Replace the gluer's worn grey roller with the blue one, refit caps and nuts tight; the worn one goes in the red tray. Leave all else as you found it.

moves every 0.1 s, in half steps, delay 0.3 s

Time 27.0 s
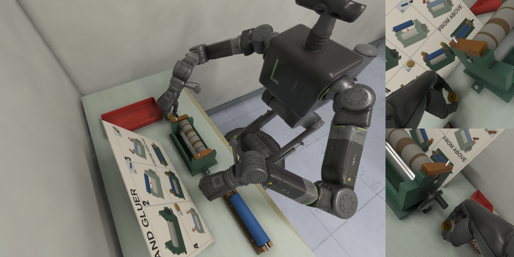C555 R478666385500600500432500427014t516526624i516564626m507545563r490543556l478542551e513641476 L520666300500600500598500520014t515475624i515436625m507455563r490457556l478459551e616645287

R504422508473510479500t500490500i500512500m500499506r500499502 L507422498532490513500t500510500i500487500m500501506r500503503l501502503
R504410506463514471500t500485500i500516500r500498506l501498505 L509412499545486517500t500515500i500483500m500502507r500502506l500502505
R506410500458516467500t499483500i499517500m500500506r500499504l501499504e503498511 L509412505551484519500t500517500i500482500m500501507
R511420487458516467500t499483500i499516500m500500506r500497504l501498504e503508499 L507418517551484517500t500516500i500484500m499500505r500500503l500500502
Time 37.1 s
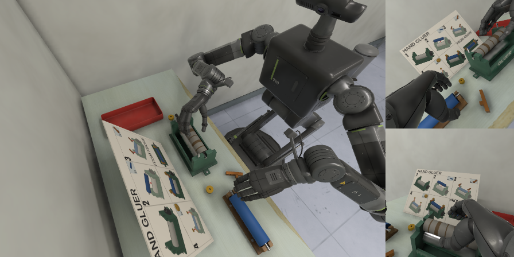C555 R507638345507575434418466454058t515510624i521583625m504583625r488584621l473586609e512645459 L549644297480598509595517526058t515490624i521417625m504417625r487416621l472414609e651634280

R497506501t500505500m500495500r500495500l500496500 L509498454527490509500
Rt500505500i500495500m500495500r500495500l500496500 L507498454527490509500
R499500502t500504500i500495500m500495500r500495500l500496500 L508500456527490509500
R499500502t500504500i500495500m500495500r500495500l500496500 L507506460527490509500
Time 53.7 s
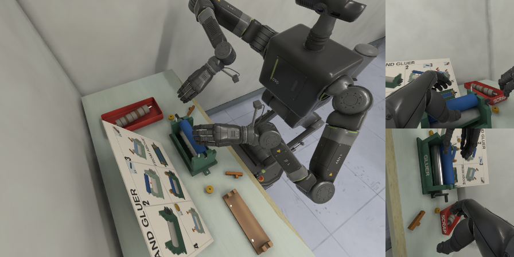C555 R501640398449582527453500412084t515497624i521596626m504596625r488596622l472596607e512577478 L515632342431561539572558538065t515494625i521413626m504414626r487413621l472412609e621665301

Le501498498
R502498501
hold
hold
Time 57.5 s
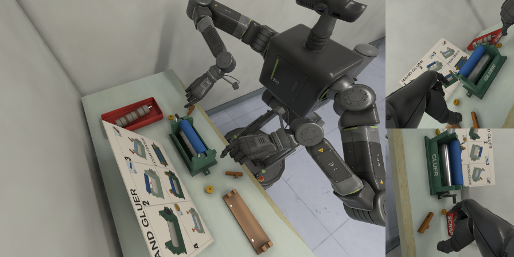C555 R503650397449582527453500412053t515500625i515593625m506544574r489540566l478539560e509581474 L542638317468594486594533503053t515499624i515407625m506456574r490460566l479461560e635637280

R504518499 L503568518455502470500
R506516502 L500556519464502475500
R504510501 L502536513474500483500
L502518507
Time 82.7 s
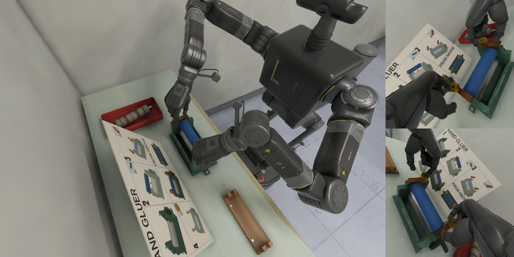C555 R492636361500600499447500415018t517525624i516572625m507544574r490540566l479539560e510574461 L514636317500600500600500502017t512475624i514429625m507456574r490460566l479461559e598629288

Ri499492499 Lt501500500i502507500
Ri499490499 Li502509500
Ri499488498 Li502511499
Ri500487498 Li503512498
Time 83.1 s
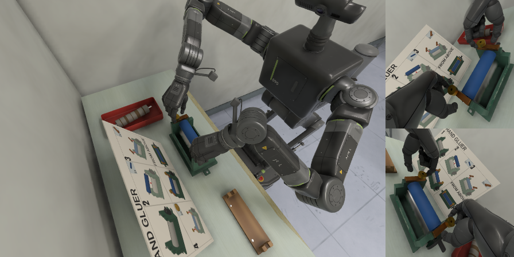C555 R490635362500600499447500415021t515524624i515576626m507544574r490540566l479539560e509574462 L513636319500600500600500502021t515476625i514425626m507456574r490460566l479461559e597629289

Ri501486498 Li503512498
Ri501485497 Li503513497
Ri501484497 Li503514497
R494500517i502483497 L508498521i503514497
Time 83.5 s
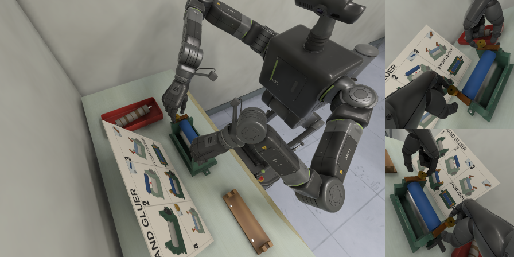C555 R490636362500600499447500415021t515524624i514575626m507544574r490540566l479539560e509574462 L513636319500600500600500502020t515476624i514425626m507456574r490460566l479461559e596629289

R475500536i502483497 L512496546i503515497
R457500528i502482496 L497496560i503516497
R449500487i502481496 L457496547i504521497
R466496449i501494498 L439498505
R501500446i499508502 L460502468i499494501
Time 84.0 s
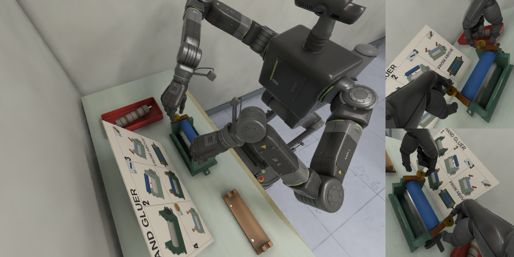C555 R488636363500600500447500415020t515524624i514574626m507544574r490540566l479539560e509575464 L513636321499600500600501502022t515476624i514422626m507456574r490460566l479461559e596629290

R534502461i499512503 L489502444i498489502
R554496463e506482468 L501496435i498490502
R564496477t507502501e509476478 L517498436t490498500
R567496514t512507501 L555498449
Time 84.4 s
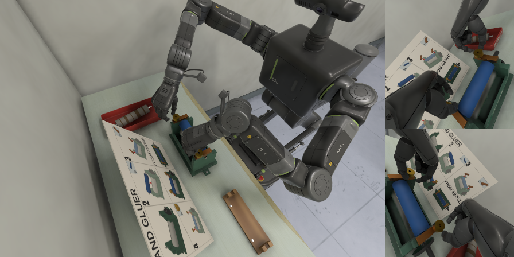C555 R481636359501600500447500415013t514524624i516559623m507544574r490540566l479539560e508577457 L505636325501600500600499501013t517476624i517441623m507456574r490460566l479461559e589628294

R542500544t510510500 L571500471t478492499
R501498547t502503499 L544500519
R465498543t498500500 L511496556t500499500
R450498542 L502498570
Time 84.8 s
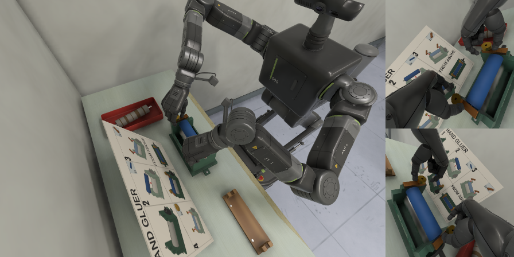C555 R492636357500600500447500415019t515522625i515569625m507544574r490540566l479539560e510573455 L508635316500600500600500501022t520481625i516431625m507456574r490460566l479461559e595628290

R440500529t498499500 L487498570t503501501i501502500
R443500487i498492499 L454498550i502511499
R466496451 L438496509t501500500i502511499
R505496447i500499500e499494445 L461498470i500502500e485484506
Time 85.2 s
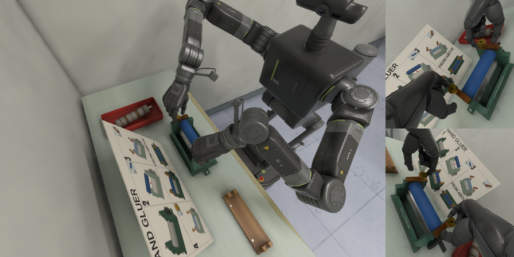C555 R489636363500600500447500415020t516525625i516576626m507544574r490540566l479539560e509575463 L514636320499600500600501503022t513476624i513421626m507456574r490460566l479461559e596630290

R536500461 L490500446
R554496463 L502496435
R563496477t507501501 L517498436t491499500i500499500
R567496514t513505501 L556498447t485498500
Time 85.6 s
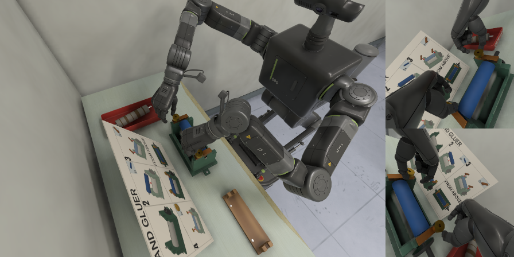C555 R481636359501600500447500415017t515524624i515569625m507544574r490540566l479539560e508577456 L504636325501600500600499501017t516476625i516432625m507456574r490460566l479461559e589628294

R545496542t512510500 L571500469
R501498547t502503499 L545500517t487493498
R465498541t499500500e499510535 L511498554t498498499
R448500542t497499500e499510529 L502496570t501500500
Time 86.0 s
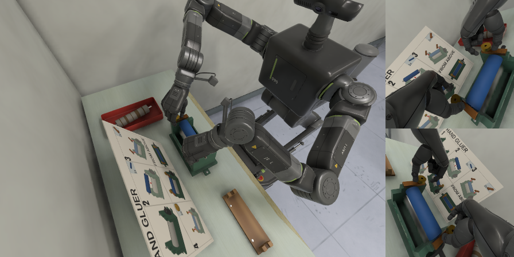C555 R492636357500600500447500415020t514522625i515569625m507544574r490540566l479539560e509573455 L508635316500600500600500501022t523481625i515431625m507456574r490460566l479461559e595628290

R440500529 L490498568
R442500489i499493499 L458498549t502501500i502512499
R466496451 L445496507t501500500i501511499
R505498447 L464498469i500502500
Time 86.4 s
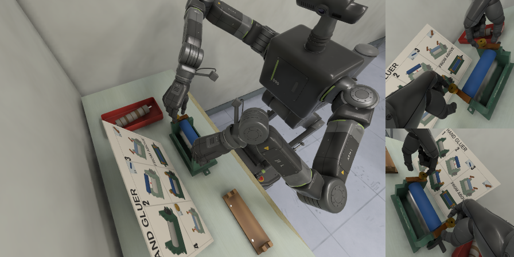C555 R489636362500600500447500415020t516524625i516576626m507544574r490540566l479539560e509574462 L514636320499600500600501503022t513475624i513420626m507456574r490460566l479461559e597629289

R539500460 L488500448
R554496463i500501500 L495498437
R561496476t507501500 L510498438t491498500i500499500
R562496510t513506500e510480516 L545500452t489493500
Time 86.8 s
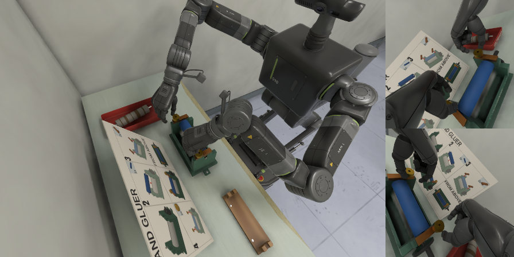C555 R481636359501600500447500415017t515524625i515569625m507544574r490540566l479539560e508576456 L505636325501600500600499501017t516476624i515432625m507456574r490460566l479461559e590627294

R537498540t510510499e510484547 L562500478t488486499
R499498548t502503500i500499500 L541500524t495494499
R469496542t499500500 L514494553t498499499
R456498544t498499500 L507498568t500501500
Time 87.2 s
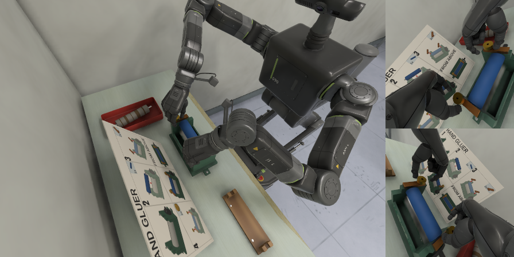C555 R492636356500600500447500415020t515522624i515570625m507544574r490540566l479539560e510573454 L508636315500600500600500501022t517480625i515431626m507456574r490460566l479461559e595628290

R448500531t498499500 L494498563
R450500492i499492499 L460498544i502511499
R469496454 L445496507i501509499
R504500451i500499500 L465500472i500502500
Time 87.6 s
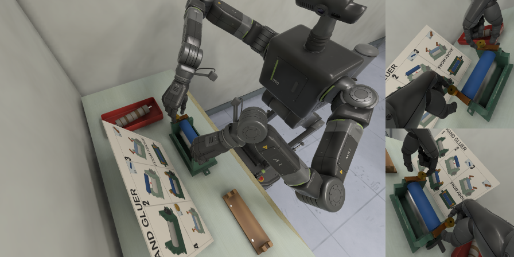C555 R488636363500600500447500415020t516525624i516576626m507544574r490540566l479539560e510574462 L513636321499600500600501502021t514475624i513421626m507456574r490460566l479461559e596629290

R534498461e504486463 L490500448e512490489
R551496462i500501500e508480465 L495496437i500499500
R556496472 L510498438t491498500
R558498509t511508500 L545500452t489494499
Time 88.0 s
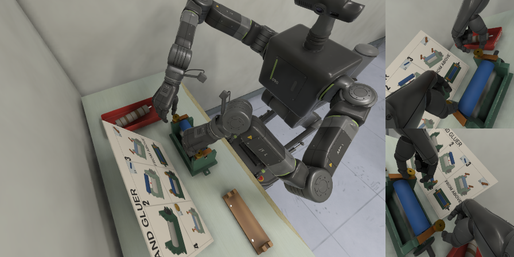C555 R482636359501600500447500415017t515524624i515569625m507544574r490540566l479539560e508576457 L505636325501600500600499501017t516476625i515432625m507456574r490460566l479461559e589628294

R535498539t508510500 L559500480t488487498
R501498549t501503500 L540498526t496495499
R469496542t498500500 L514494553t498499500
R456498544t498498500 L508496566t500501500
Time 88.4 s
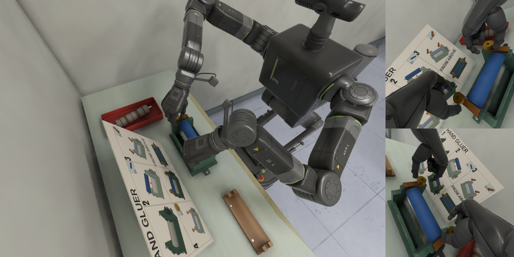C555 R492636356500600500447500415019t515522624i515570625m507544574r490540566l479539560e510572454 L508636315500600500600500501021t517480625i515431625m507456574r490460566l479461559e595628290

R448500531i499496499 L494498563t501501500
R450498492i500492499 L460498544i502511499
R468496456e492506442 L444496509i501509499
R504500451i500499500e498494449 L465500472i500502500
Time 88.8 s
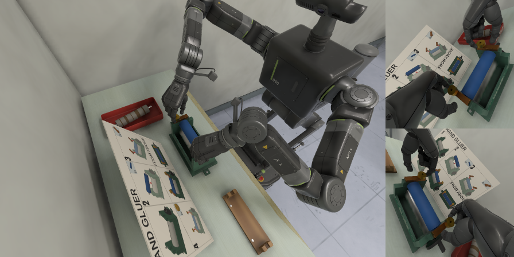C555 R488636363500600500447500415020t515525624i515576626m507544574r490540566l479539560e510574462 L513636320499600500600501502022t514475624i513421626m507456574r490460566l479461559e596629289

R535500459e504486463 L490500448
R549496459i500501500e506484462 L496498435i500499500
R558496473t506502500 L510498438t491498500
R560496509t512506500 L546500450t487496500
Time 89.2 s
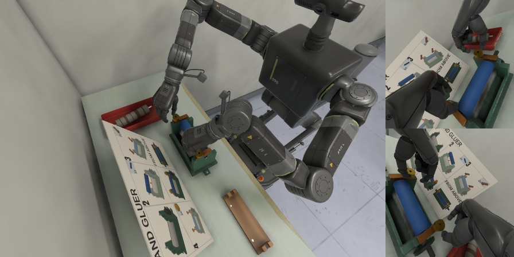C555 R482636359501600500447500415017t515524624i515569625m507544574r490540566l479539560e509575457 L505636325501600500600499501017t516476624i515432625m507456574r490460566l479461559e590627294

R542496537t514510500 L564500473t483491500
R502498545t503503500 L543500516t488492499
R469498542t499500500 L514496553t497498499
R454498544t497499500 L505496567t500501500
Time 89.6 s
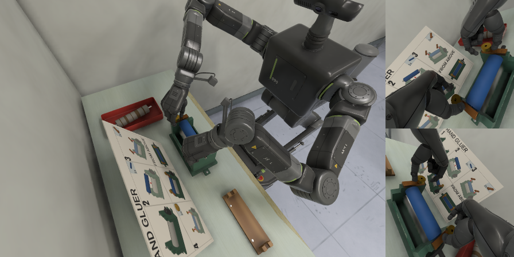C555 R491636357500600500447500415020t514522624i515570625m507544574r490540566l479539560e510572454 L508636317500600500600500501023t523481625i515431625m507456574r490460566l479461559e594628290

R448500531i499497500 L493496567
R447500495i499493499 L456498561
R466496461e494502443 L442496529i503512499
R505498453i500499500 L466498476i501504500
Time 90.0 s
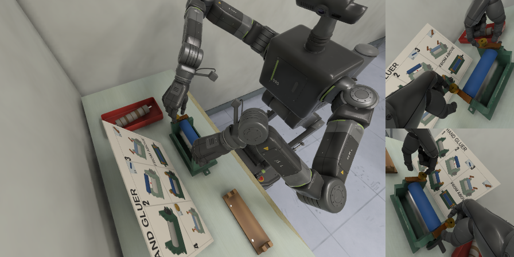C555 R489635362500600500448500415020t516525624i516575626m507544574r490540566l479539560e510573462 L514636318500600499600500504019t514475624i514425626m507456574r490460566l479461559e597629289

R533498471 L500498456i500501500
R539494498 L527496465i499499500
R530492510 L530494478
R516494509t505503500 Lt491499499
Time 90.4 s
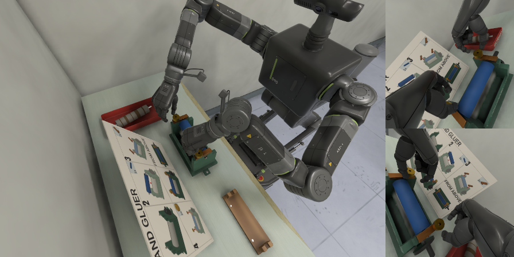C555 R482636360501600500447500416017t515524624i515569625m507544574r490540566l479539560e509574457 L505636326501600500600499501017t515476625i516431625m507456574r490460566l479461559e589628294

Rt502502500 Lt495499499
Rt500501500 Lt499500500
R501498503t499505500i500495500 Lt501496500i500504500
L503498503
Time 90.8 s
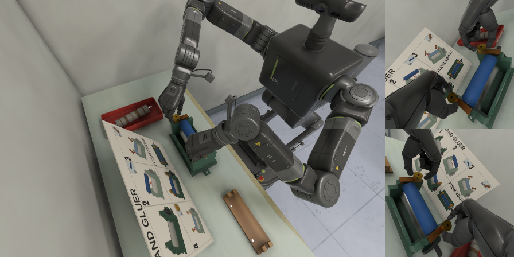C555 R487635360500600500447500415018t515524624i515569626m507544574r490540566l479539560e510573458 L509635321500600500600500501017t515476624i515431625m507456574r490460566l479461559e593628291

R502500501t499500500i500494500 Lt501500500i500505500
Ri501494500 L502500501i500505500
R502502501t501513496i502488496l500500499 L500502500t502495499i501505499
R501502503t503529490i504477490m500500497r500500497l500500498 Lt502482496i502516495m500500498r500500498l500499498
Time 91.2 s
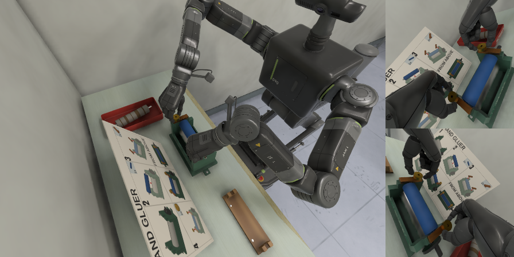C555 R487635360500600500447500415013t515526625i515566626m507544574r490540566l479539560e510573458 L509635321500600500600500501015t514474624i515433625m507456574r490460566l479461559e593628291

R503502503t504540482i506466482l501500497 Lt502480495i503517494m500500497r500500497l500500497
Rt504538483m500500497r500500497 Lt502478493i503518493m500500497
Rt504537484m500500497r500500497l501500497 L501500503t503476492i504522491m500500497r500500497l501500498
Rm500500497r500500497 Lt504472490i505525489m500500497r500500497l501499498
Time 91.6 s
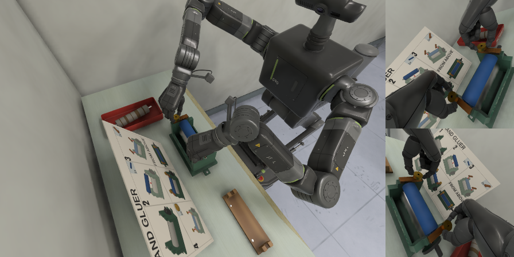C555 R487636360500600500447500415011t515527624i516563625m507544573r490540565l479539559e510573458 L509636320500600500600500501013t515474624i515437625m507456573r490460565l479461559e593628291

R502500501m500500497r500500497l500500498 L501500503t504469488i505528487m500500497l501499498
R502500501500502500500m500500497r500500497l500500498 L501500503500502500500t505464485i507532484m500500497r500500497l500500498
R502500501500516500500 L501500503500516500500i506532484m500500497l500500498
R502500501500530500500m500500497r500501498l500501498 L501498504500532500500t506466485m500500497r500499497l500500498
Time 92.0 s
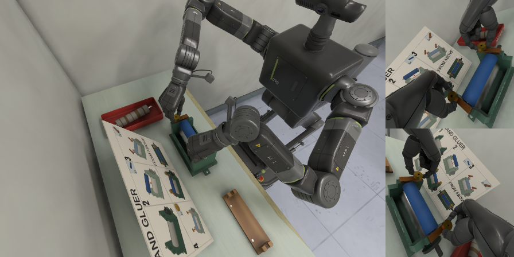C555 R487636360500600500446500416010t515529624i516563625m507544569r490540561l480539555e510573458 L509636320500600500600500501011t514472624i515437625m507456569r490460562l479461556e594628291

R502500501500540500500 L503498505500540500500t507466485m500500497l500499498
R502500501500544500500 L503498505500544500500
R501500503500544500500t508537484m500501498r499501499l500501499 L502498507502546501500m500499498r499499498l500499499
R501500503500544500500 L501498509502544501500e498494499
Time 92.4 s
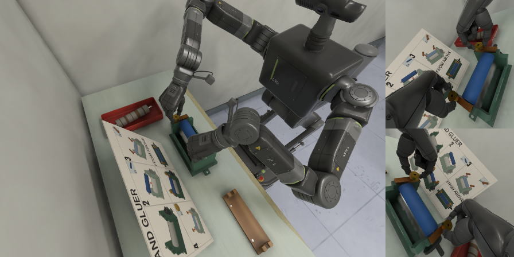C555 R487636360500600500438500421010t514529624i517562625m507544566r491540558l479539553e510571457 L509636320500600500600500491009t513471624i515437625m507456566r490460559l479460553e594629291

R499500504499530502500t513537483i505467483r499501499l500501499 L503498509500532500500t501468485r500499499l500499499
L505498510500516500500
R501498504500504500500 L504498512
Rt516537484i505468484r500502499l500501499 Lt498469486r500499500
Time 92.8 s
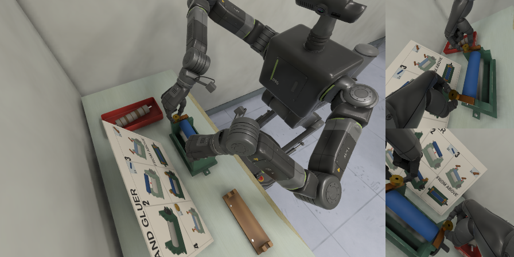C555 R488636360501600500419500442009t508529623i517562625m507545563r490541557l479541552e512567452 L509636319500600500593500464009t519470624i515437625m507455563r490458556l478459551e594628291

hold
R501500504500506500500t517537483
R501500504500518500500e506490481
R501500504500526500500 Lt497469486
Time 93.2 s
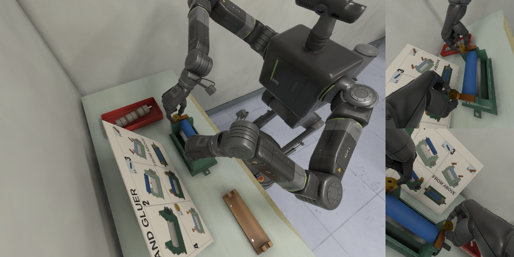C555 R488636359500600500415500447010t508529623i517562625m507545563r490542556l478541551e513566450 L509636319499600500591500459008t519469623i515437625m507455563r490458556l478458551e594627290

R501500504500532500500
R501500504500526500500t516538482i505469484
R501500503500516500500
hold
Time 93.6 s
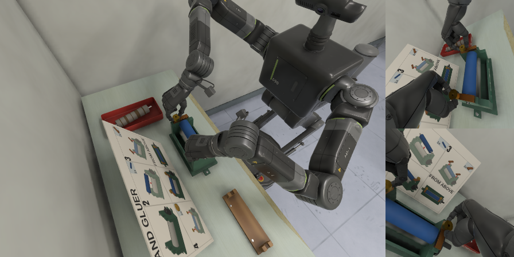C555 R487636360500600500411500455010t510528624i517562625m507545563r490543556l478542550e514565448 L509636319499600500591500459008t519469623i515437625m507455563r490457556l478458551e594627290

Rt518538482 Lt496469486i506533483
hold
Rt515531488i503473488 Lt497475490i505527488
R501498503t506513497i501489497 Lt500490497i502511497
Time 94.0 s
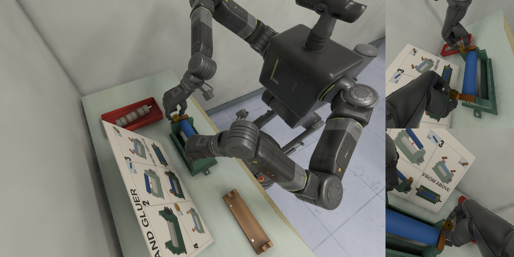C555 R487636360500600500406500465010t510529624i517562625m507545563r490543556l478542550e515564445 L509636319499600500591500459008t518469623i515437625m507455563r490457556l478458551e594627290

Rt499500500i499500500 L504496512t502501500i500499500
R501496503t499499500i499501500 Lt502501500i500499500
Rt500498500i499502500 L503494511t501501500i500499500
R501492504t501498500i500502500 L502488507t501501500i500500499
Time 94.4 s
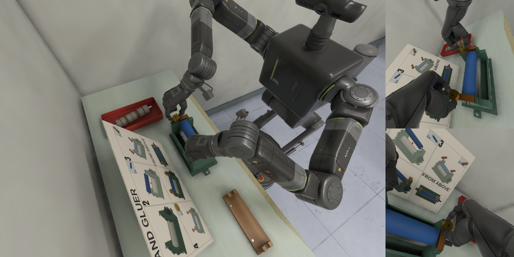C555 R487636360500600500406500466010t511528624i518562625m507545563r490543556l478542550e515564445 L509636319499600500591500459009t516470623i515436625m507455563r490457556l478458551e594627290

R501488503t502494500i500504500m500500501r500499501l500500501 L501478503t501505500i500496500m500500501r500500501l500500501
R501474503t503491500i499512499m500499505r500498504l500498504 L505466497503498503500t499512500i500489500m500501505r500501502l500502504
R503464505497498501500t504487500i499516499m500498507l501497504 L513458492508492507500t498517500i500484500m499501506r500502506l500501503
R501458522484494505500t503486500i498516500m499498508r500499506l501499503 L530458480520478515500t498515500i500486500m499500506r500501504l501502505
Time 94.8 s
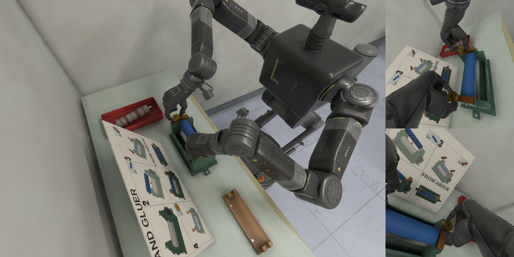C555 R487635360500600500406500466015t509526624i517566626m507545563r490543556l478542550e515564445 L509635321500600500591500458014t517473624i515434625m507455563r490457556l478458551e594627291

R501462542468488506500t503490500m499500506l501498503 L544466470532466523500m500500506l500500503
R500466563455482508500m500500504r500500502 L554472465539460530500m500500505r500500502l500500503
R501470574448478510500t501499500r500500502l501499503 L558472464542458533500l500500502
R499472578443478513500m500500501r500500502 L559474463542456533500m500500502r500500502
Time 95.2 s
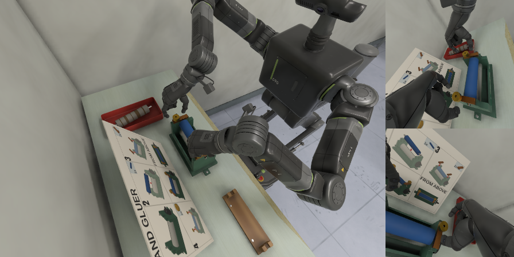C555 R487630361499600496407498464035t513513624i516582625m507543570r490541560l478540554e516562450 L511628319495600506593507464037t516489624i515418625m506456569r490459561l478460555e597626288

R500472576441478512500r500500502 L559476463542456533500r500500502l501500501
R501474574444476511500r500500502l500500501 L556478464542456533500l501500501
R499476571446478511500 L556478466542458533500r500500502
R498480563453482510500r500499501l500501501 L547482471535464527500r500501501l500501501
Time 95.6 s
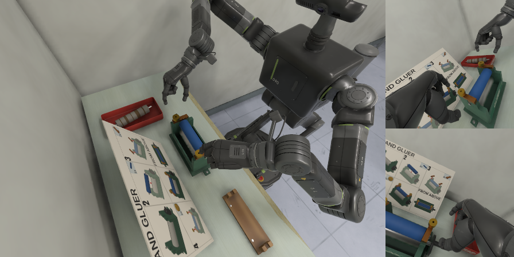C555 R487623373495593463413478457042t515508624i515586625m506543574r490541564l479538558e515571480 L521623312469591528594534497042t515493624i515415625m506456574r490459563l478460558e618637283

R499486548464486507500 L537486478527474520500r500501501
R498492527480490504500 L521492488515484511500
R499496508
hold
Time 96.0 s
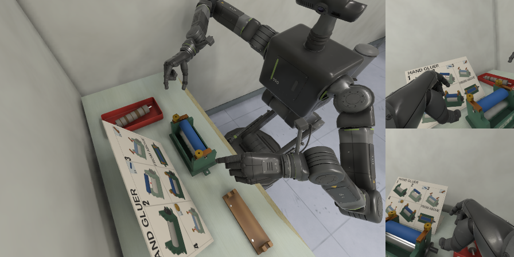C555 R487618385496573431422455457041t515508624i515586625m506543574r490541566l479538559e524591506 L531618306441572537581549534042t515493624i515415625m506456574r490459565l479461559e638646284

hold
hold
hold
hold
